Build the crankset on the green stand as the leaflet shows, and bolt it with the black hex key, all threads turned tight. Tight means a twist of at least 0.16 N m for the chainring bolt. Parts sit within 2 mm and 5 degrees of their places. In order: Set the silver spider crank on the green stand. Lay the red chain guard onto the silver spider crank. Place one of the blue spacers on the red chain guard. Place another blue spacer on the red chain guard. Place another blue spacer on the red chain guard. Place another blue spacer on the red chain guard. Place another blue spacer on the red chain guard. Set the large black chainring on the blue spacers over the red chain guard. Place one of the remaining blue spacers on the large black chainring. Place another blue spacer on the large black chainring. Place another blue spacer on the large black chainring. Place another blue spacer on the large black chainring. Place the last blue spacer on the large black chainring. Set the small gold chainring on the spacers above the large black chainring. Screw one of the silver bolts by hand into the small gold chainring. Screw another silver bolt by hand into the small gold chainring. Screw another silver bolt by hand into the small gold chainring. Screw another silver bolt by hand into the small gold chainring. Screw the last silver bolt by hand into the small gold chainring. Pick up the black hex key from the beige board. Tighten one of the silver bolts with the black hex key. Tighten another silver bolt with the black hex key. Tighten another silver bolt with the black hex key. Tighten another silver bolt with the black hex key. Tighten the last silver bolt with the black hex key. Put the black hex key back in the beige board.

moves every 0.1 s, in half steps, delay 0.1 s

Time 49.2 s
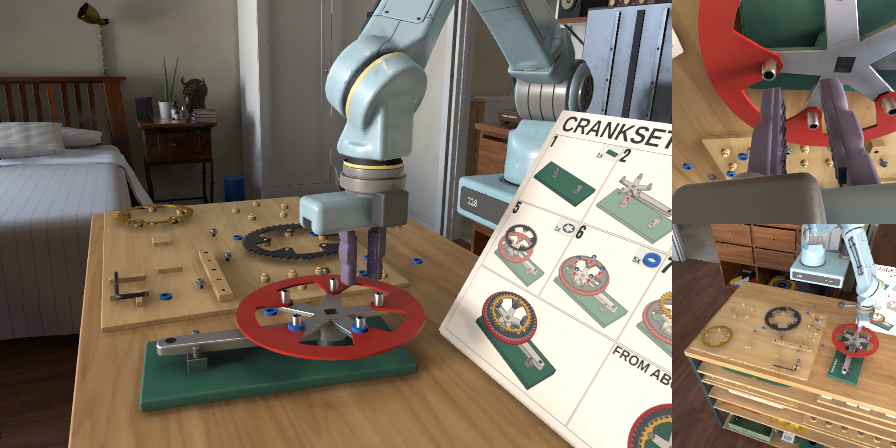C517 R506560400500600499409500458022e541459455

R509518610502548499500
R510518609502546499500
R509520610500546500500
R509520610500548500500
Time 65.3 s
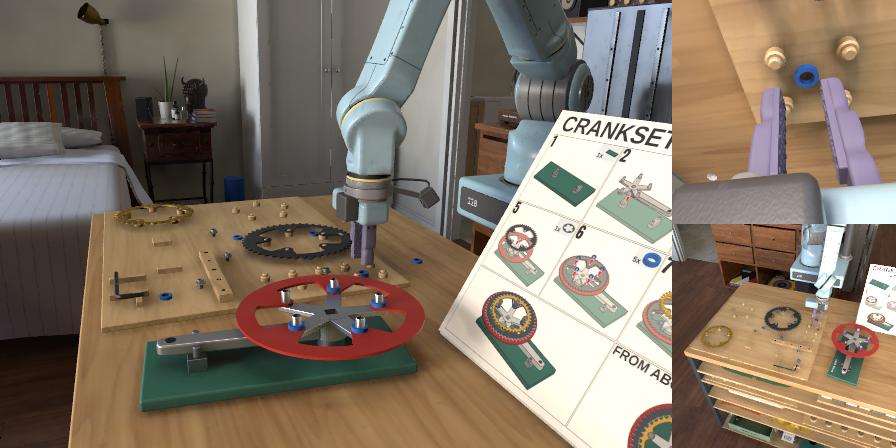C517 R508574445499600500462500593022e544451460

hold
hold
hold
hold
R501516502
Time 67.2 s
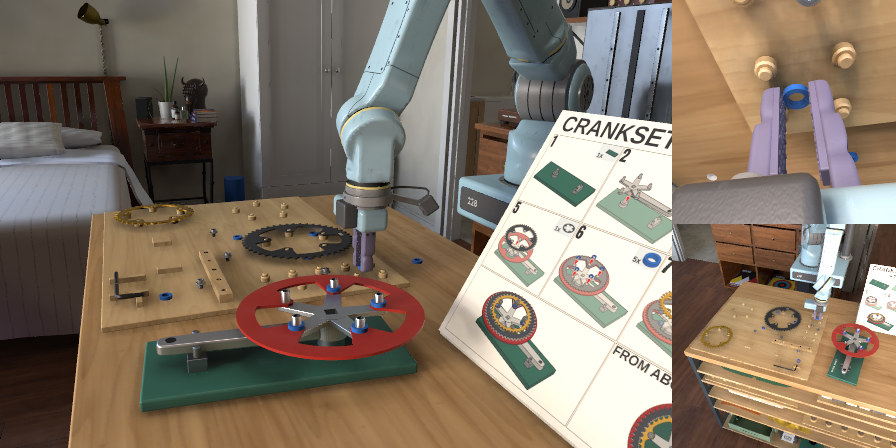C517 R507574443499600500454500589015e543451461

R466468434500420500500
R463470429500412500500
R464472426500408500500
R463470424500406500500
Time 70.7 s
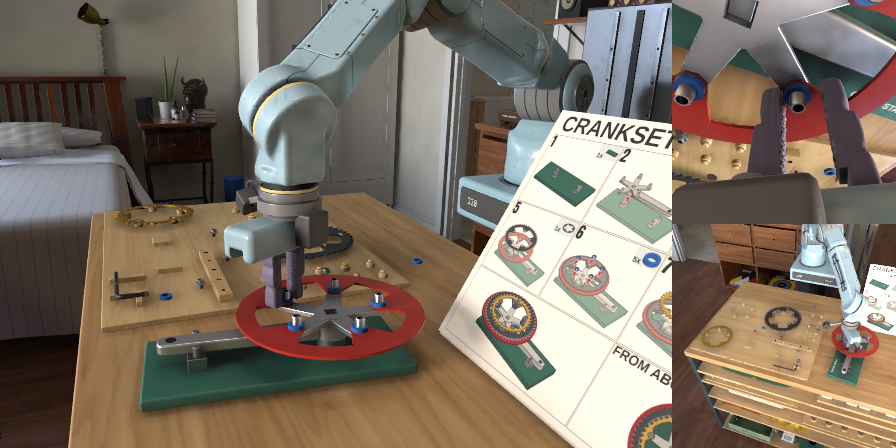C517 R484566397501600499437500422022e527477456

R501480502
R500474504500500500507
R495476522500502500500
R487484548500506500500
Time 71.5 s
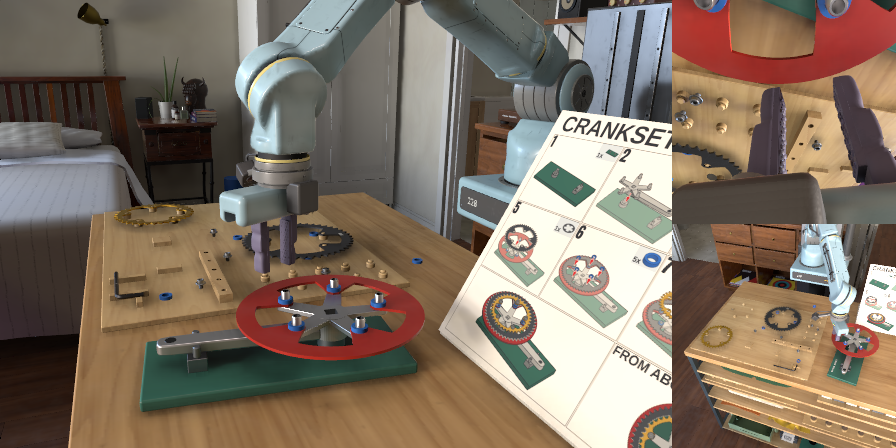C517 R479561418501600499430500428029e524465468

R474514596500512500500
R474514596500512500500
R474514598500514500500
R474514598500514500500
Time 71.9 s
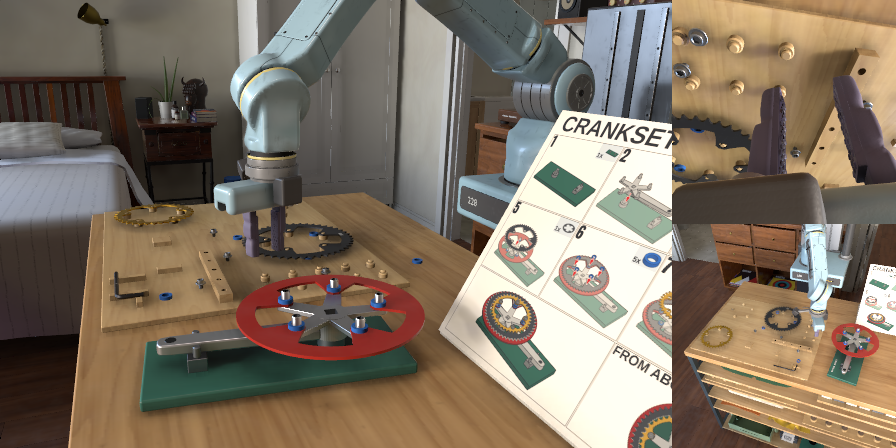C517 R475564436501600499424500434029e520461480

R474514596500514500500
R477512592500512500500
R478514586500512500500
R479514576500510500500
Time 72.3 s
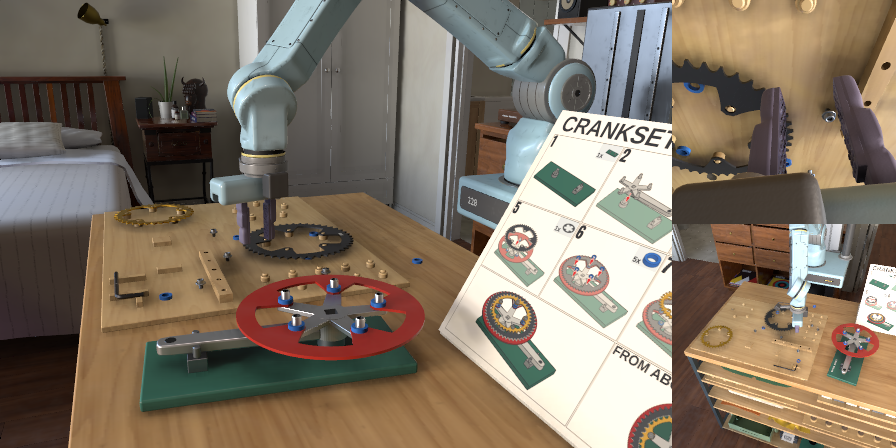C517 R470567456501600499418500442029e517459491

R482516565500508500500
R487516555500508500500
R492520540
R493522528502504499500
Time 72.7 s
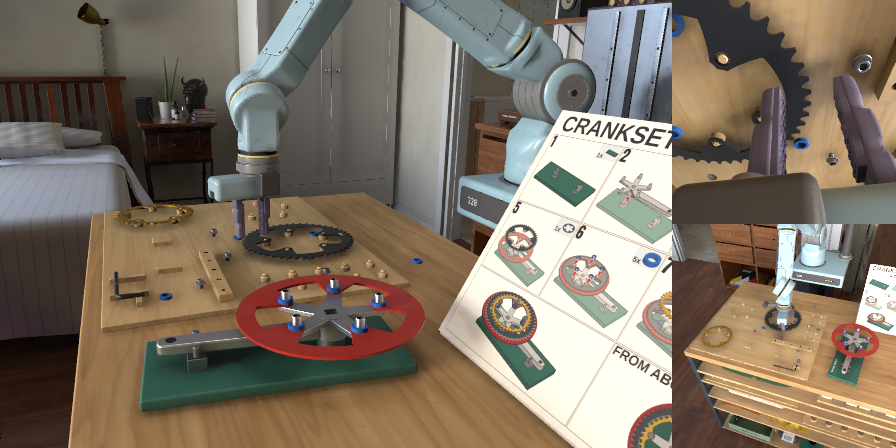C517 R466570470501600499415500448029e514460498

R494514513
hold
hold
hold
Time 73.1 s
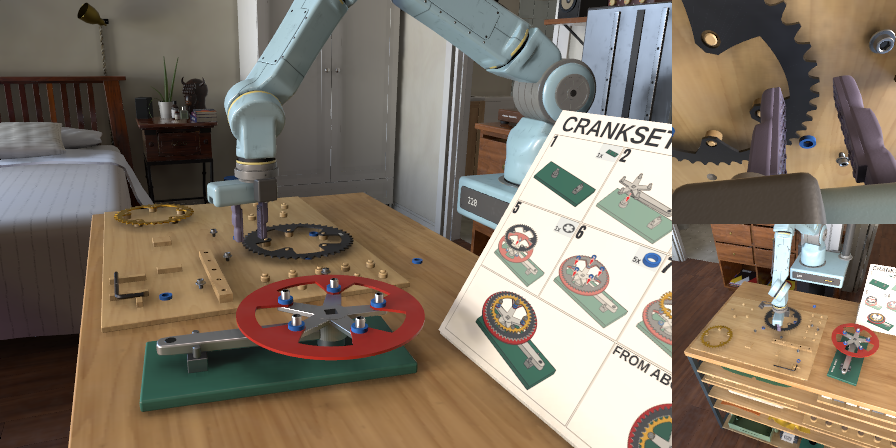C517 R465573472501600499414501449029e513461498

hold
R500512500
R500522500
R499524498
R499516498
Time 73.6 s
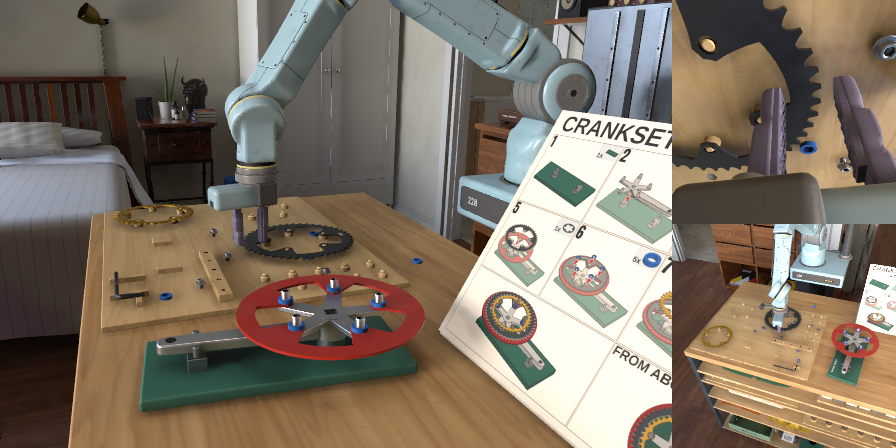C517 R465576472501600499414501449029e512464498

hold
R500504500
R500500500498500501471
hold
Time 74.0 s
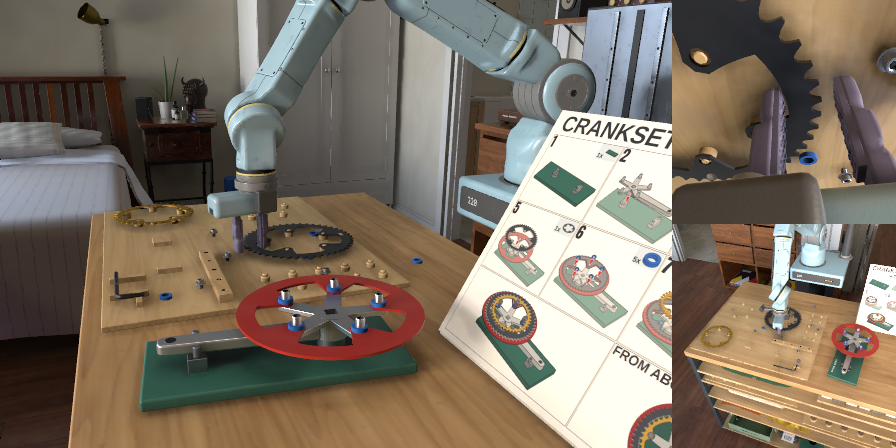C517 R465577472501600499414500449029e511464498

R500500500500500500500
hold
hold
hold
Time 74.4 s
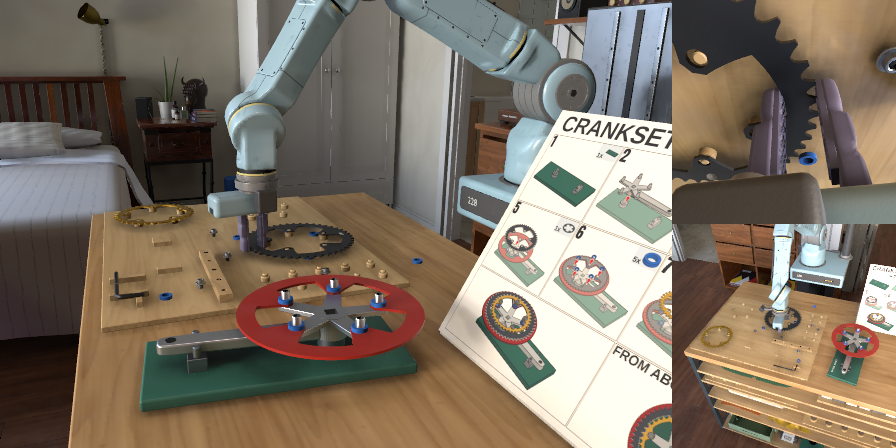C517 R465577472501600499414500449018e511464498

R500484500
R500466500
R500456500
R501456497
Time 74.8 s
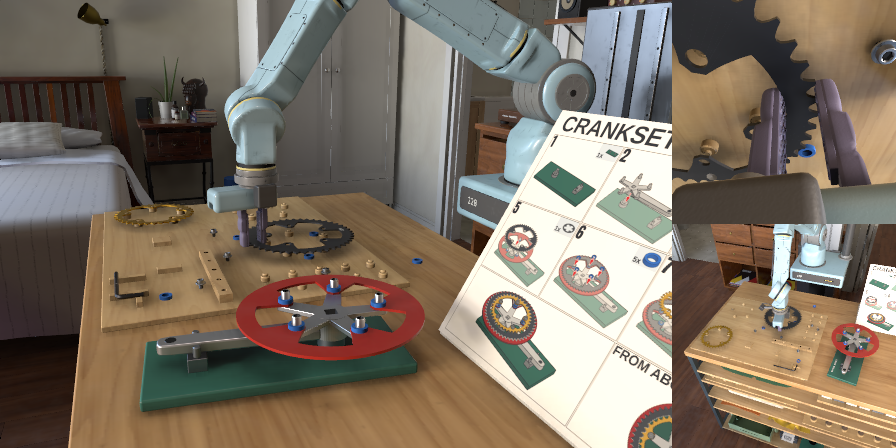C517 R465573472500600499414500449018e514460499

R504462476500504500500
R507468451500508500500
R510478421502510499500
R513482403502514499500
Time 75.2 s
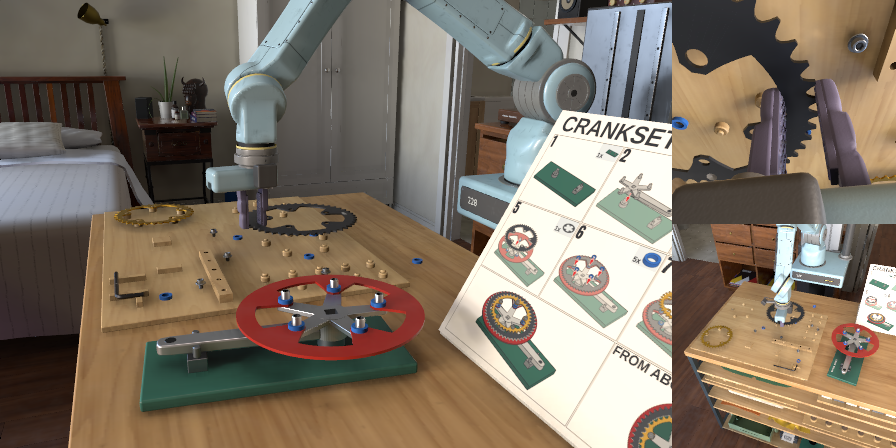C517 R466565462501600499412500453018e517458493

R515486395500516500500e520512426
R516488392500516500500
R517490391500514500500
R517490393500514500500
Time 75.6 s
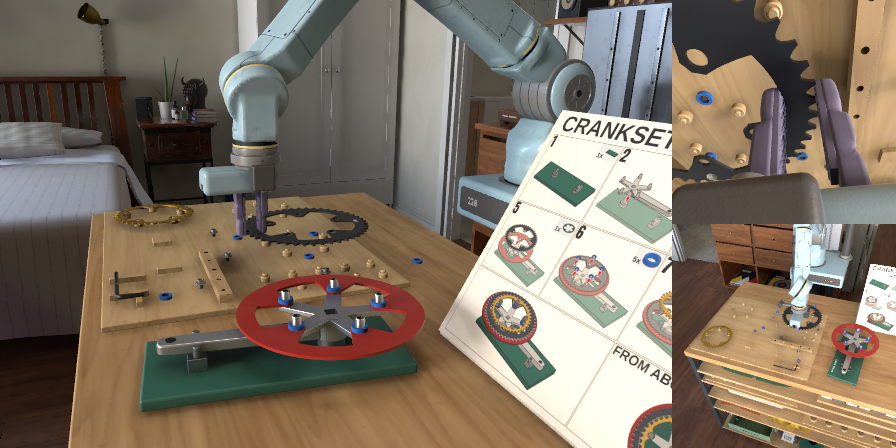C517 R469562442501600499407500463018e521461478

R516490392498516501500
R515490390500516500500
R516490392500516500500
R516490396500516500500
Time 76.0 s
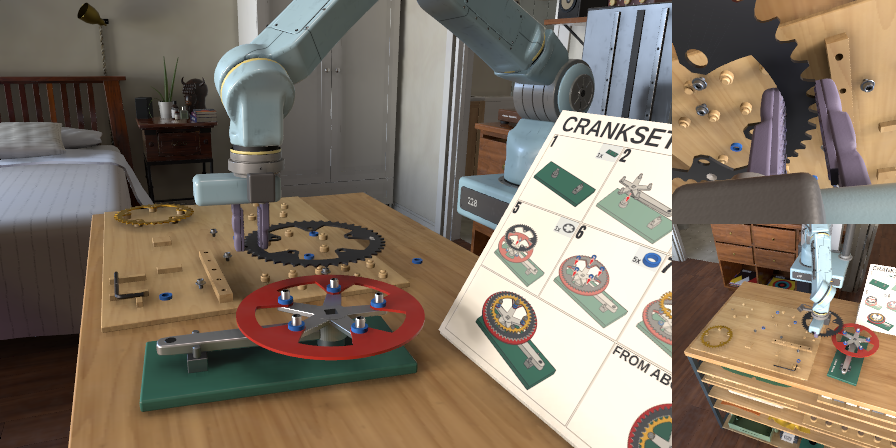C517 R472560419500600499403500474018e525469463

R515492406500514500500
R512496413500512500500
R510502425500510500500
R509506438498510501500
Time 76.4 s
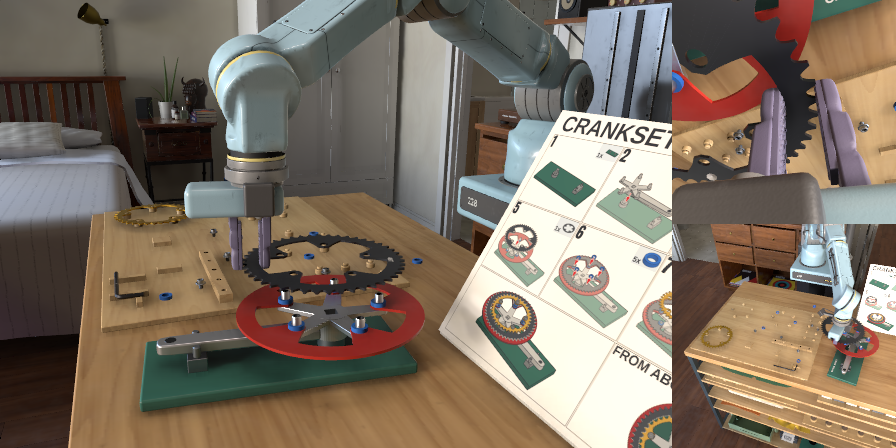C517 R475559398500600499401500484018e529480452

R506516456
R504522472500504500500
R501516486
R501504494
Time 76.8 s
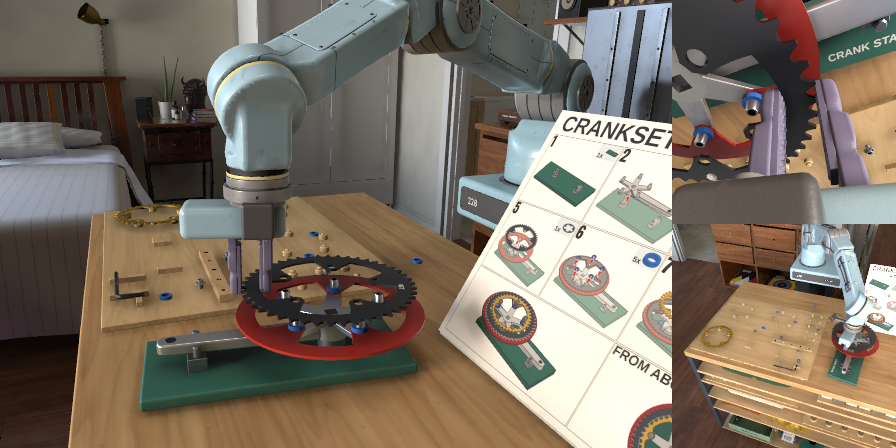C517 R476562390500600499401500489018e530489447

hold
hold
hold
R502502496
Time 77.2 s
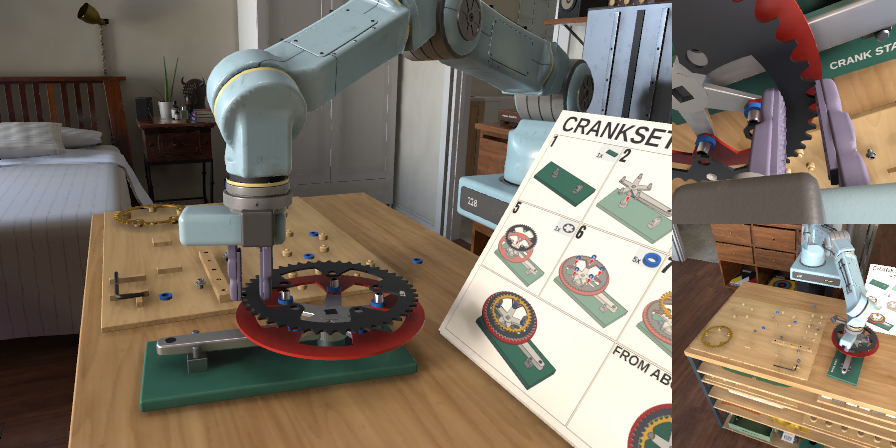C517 R476562389499600499401499488018e530488447

R503504493499502498500
R503504493
R501502497
R500506500
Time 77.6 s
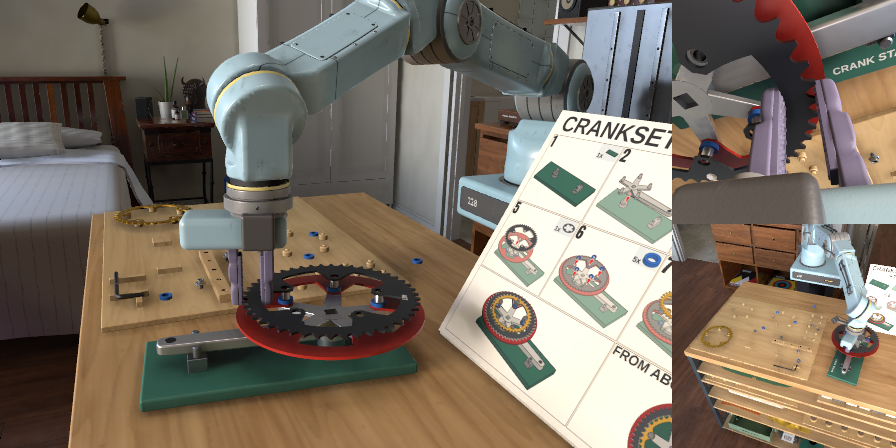C517 R476563388500600499401500489018e530490447

R501510502
R501512502
R500510500
hold
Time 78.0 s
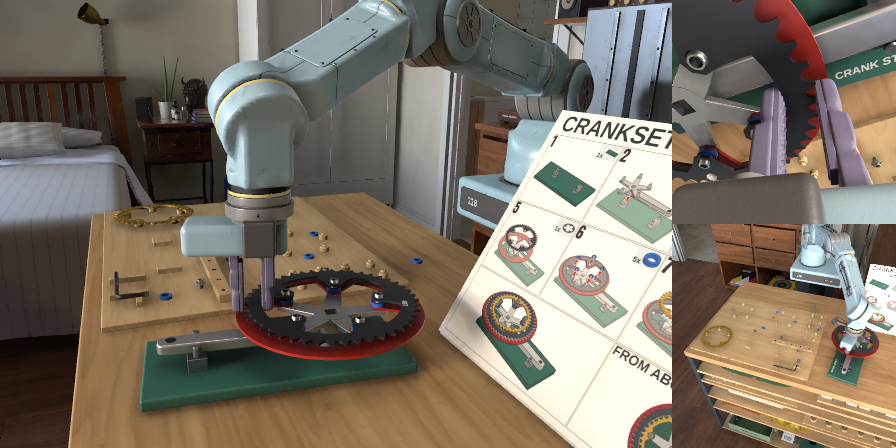C517 R476566388500600499401500489018e529491447

R500502500
hold
hold
R500500500500500500510
R500500500500500500508
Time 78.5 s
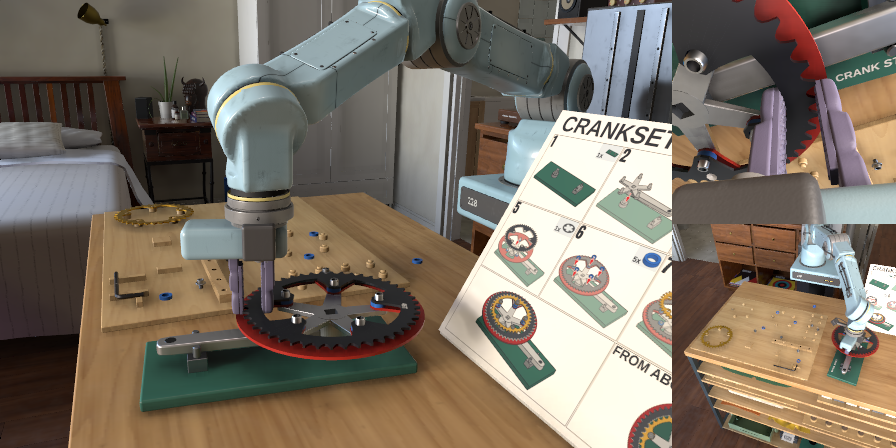C517 R476566388500600499401500489019e529491446

hold
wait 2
R500498500
R503494501
R503482501
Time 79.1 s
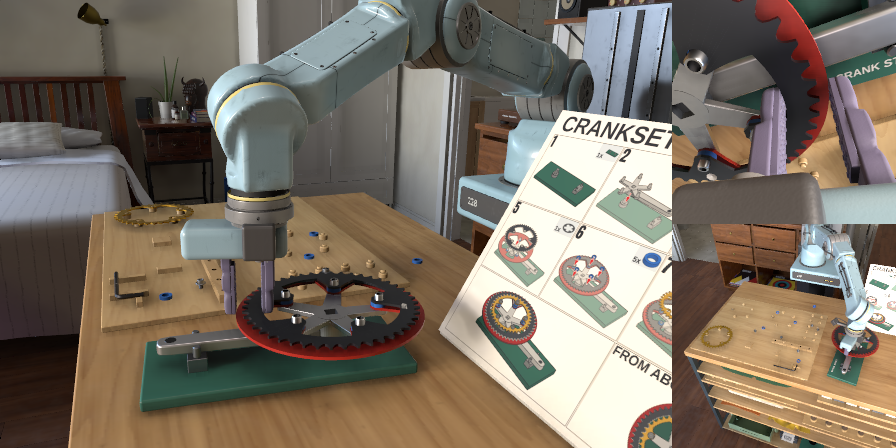C517 R477566388500600499401500489026e529491447

R503472501500500500495
R503470517500504500500
R506474541500508500500
R508486566500514500500
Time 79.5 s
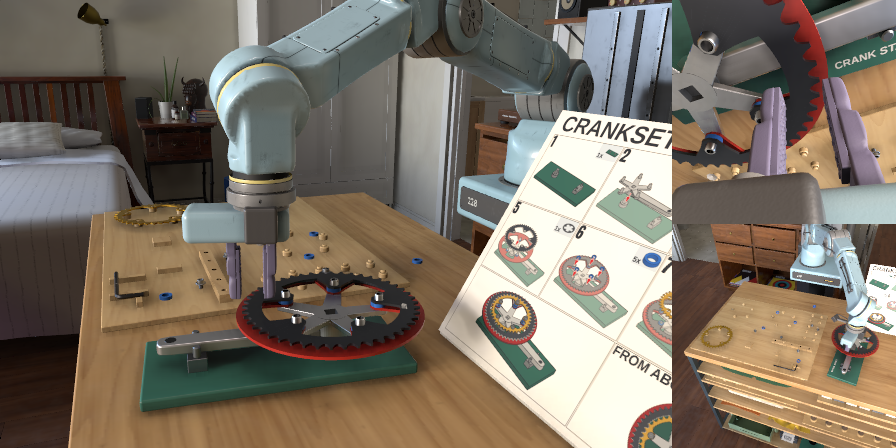C517 R478560393500600499400500492021e530482450

R511502583500520500500
R513512593500524500500
R514514599500524500500
R513516602502524499500
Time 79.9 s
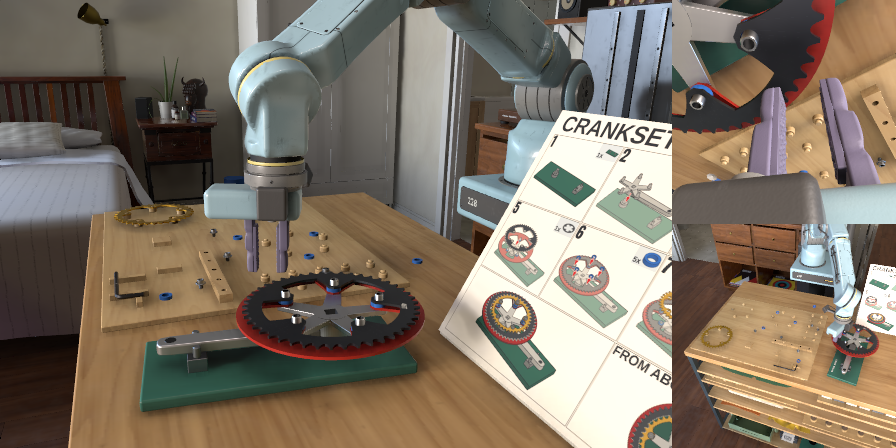C517 R480561409500600498400500507021e531466459

R513520602502524499500
R514520599500522500500
R515520601500524500500
R515518601502524499500
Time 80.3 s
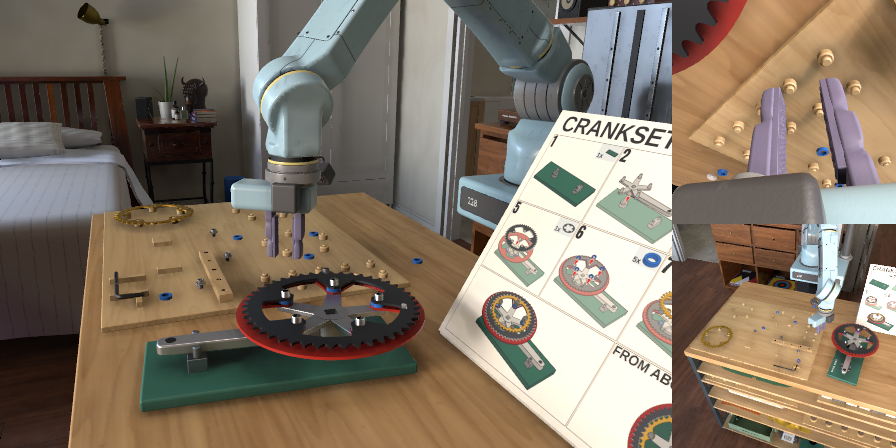C517 R483565431499600499403500524021e530456469

R513518598502522499500
R512518591500520500500e497480533
R512516580500520500500
R510518569502518499500
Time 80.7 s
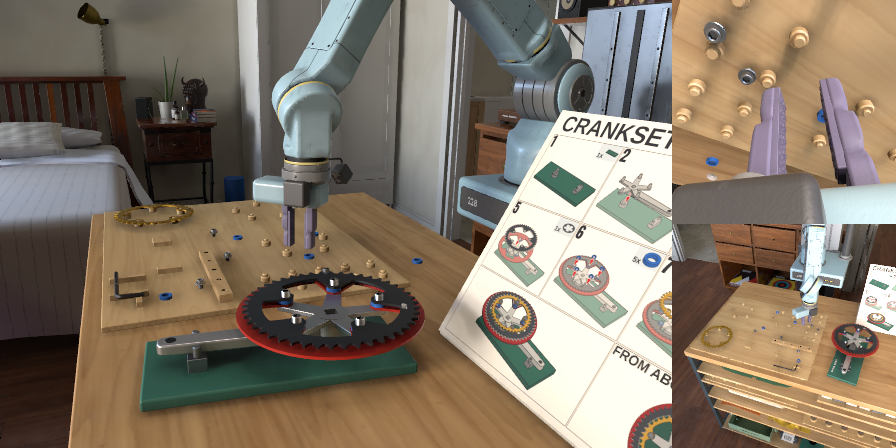C517 R487569452499600499408500540021e529452476

R507518561500514500500
R507522545500510500500
R505524532500506500500
R503518517500504500500
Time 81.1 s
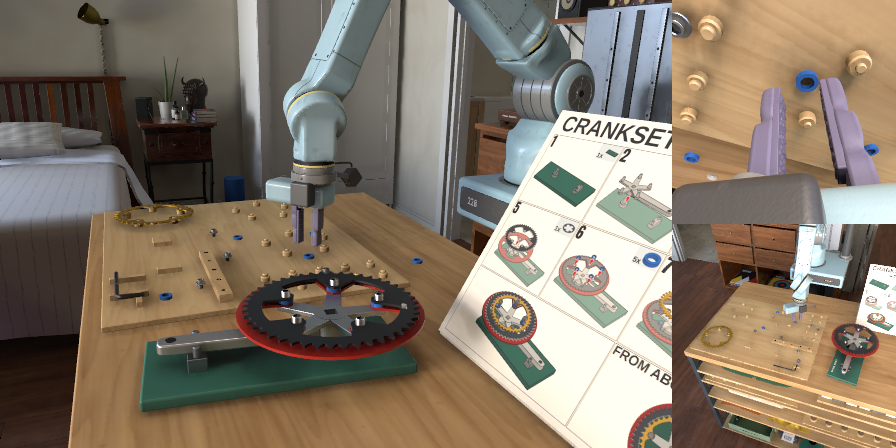C517 R489573463499600499413500549021e527452481

R500508507
hold
hold
hold
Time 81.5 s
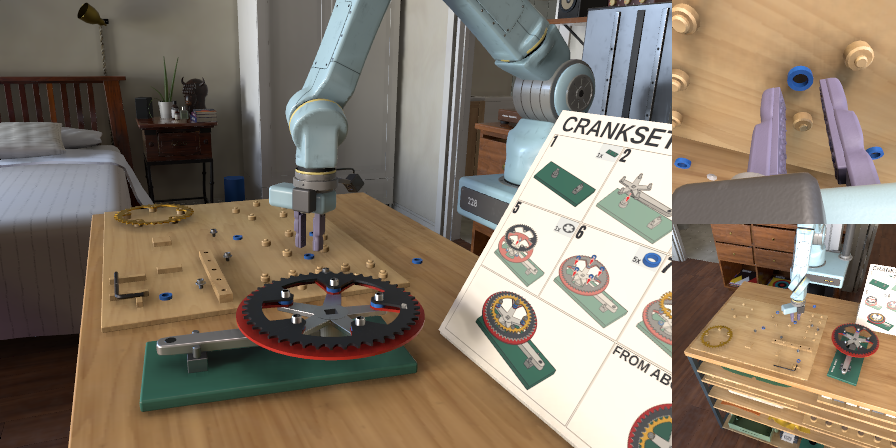C517 R489575465499600499413500550021e526453481

R498514501
R496528500502500499490
R497522499
hold
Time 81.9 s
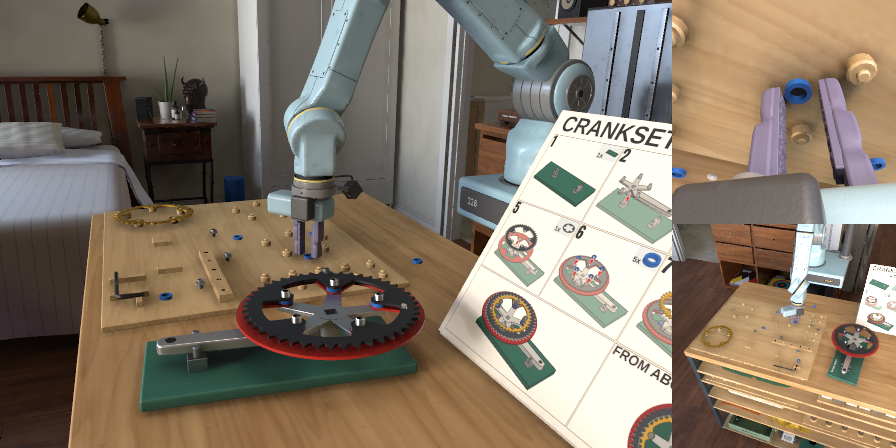C517 R488579465500600500413500550016e524456480

R500500500
R500502500500500500493
R500500500500500500493
hold
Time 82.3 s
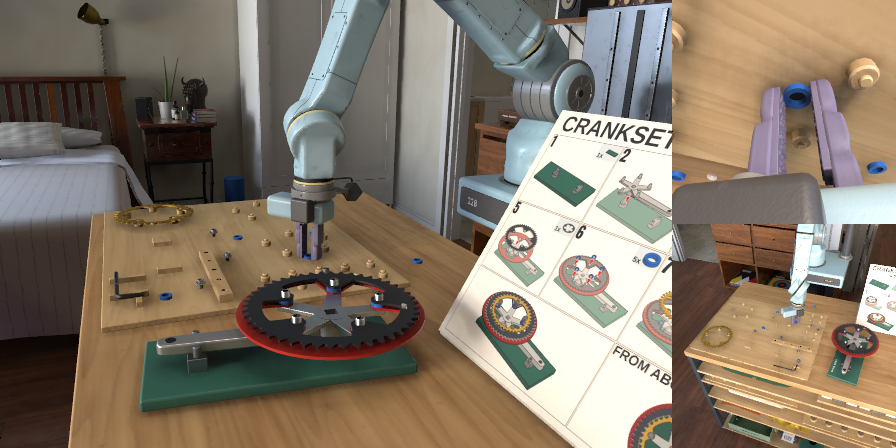C517 R488579465500600500413500550016e524456480

hold
R500490500
R500478496500498500500
R500468477500486500500
R500466451500472500500
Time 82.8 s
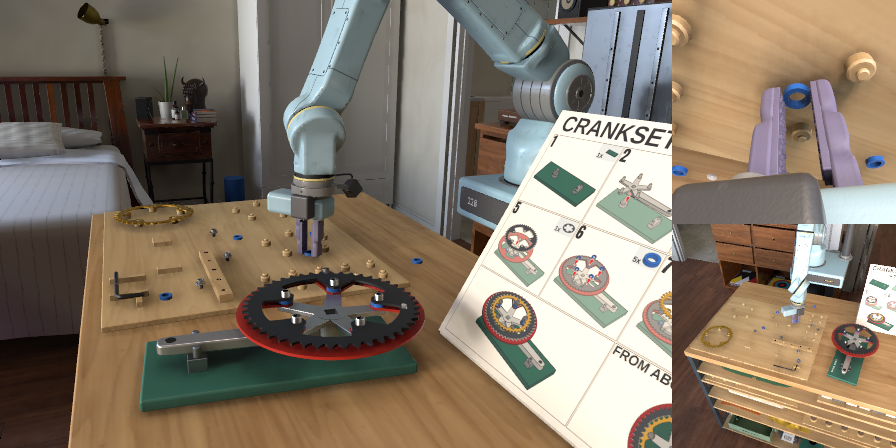C517 R488576464500600500413500548016e526453480

R502468423500460500500
R501470403500450500500
R499472392500442500500
R500474390500440500500
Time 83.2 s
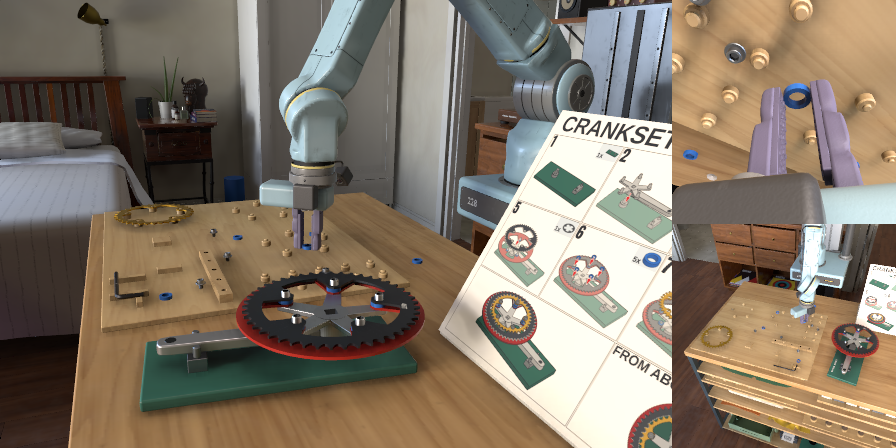C517 R488568444500600500401500512016e530454474

R501474391498440501500
R501474391498440501500
R501474391499442498500
R501474391499442498500
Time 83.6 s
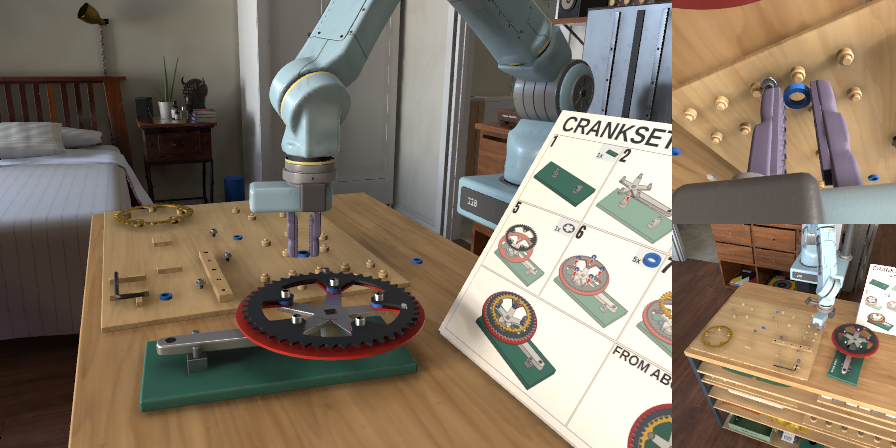C517 R488563423500600499404500473016e530459467

R501474394500442500500
R500476397500444500500
R500480401500446500500
R500484408498450501500
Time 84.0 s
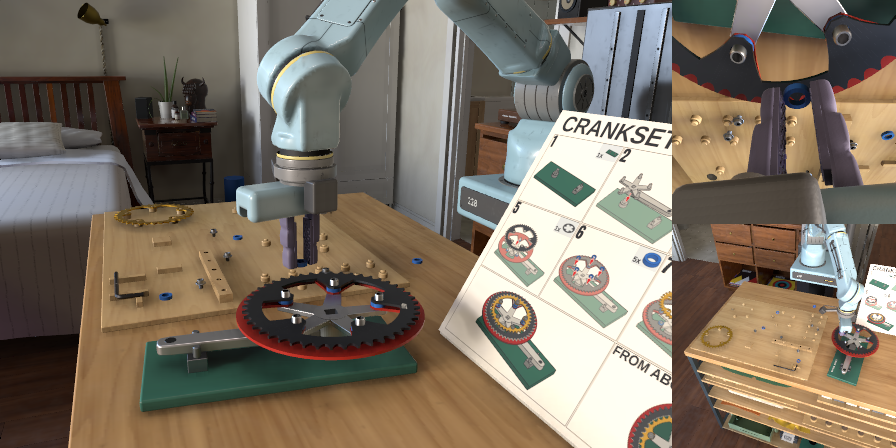C517 R488557400501600500424501435016e530470457

R502496423498458501500
R501506436500464500500
R499520456500476500500
R500526474500486500500
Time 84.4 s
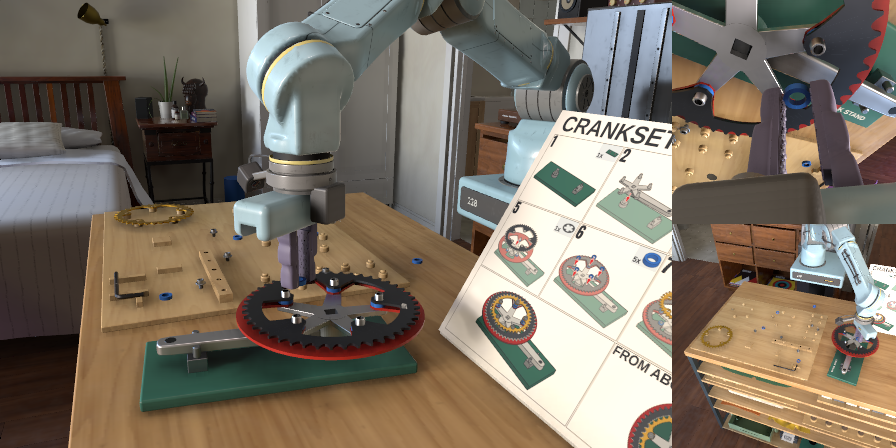C517 R488558383501600500448501414016e531484448

R501520490
hold
R499500498498500501500
hold
